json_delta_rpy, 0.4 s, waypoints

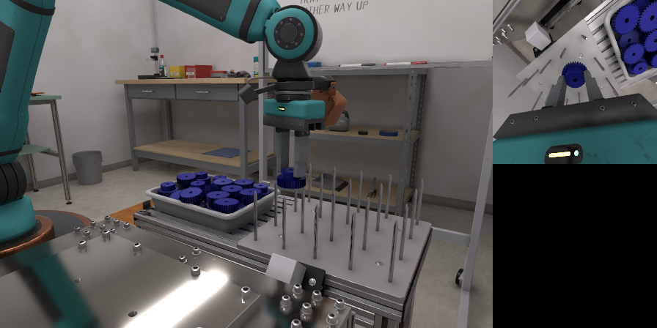R 873 -35 143, 0 0 -100, -76 65 0, 34. Camera 960 -615 300, -27 93 -25, 96 28 -1

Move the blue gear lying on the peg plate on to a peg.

{"arm": {"position": {"x": 3.6, "y": 5.7, "z": 4.3}, "rotation": {"roll": 0.2, "pitch": 0.0, "yaw": -20.5}, "grip": 0.24}}
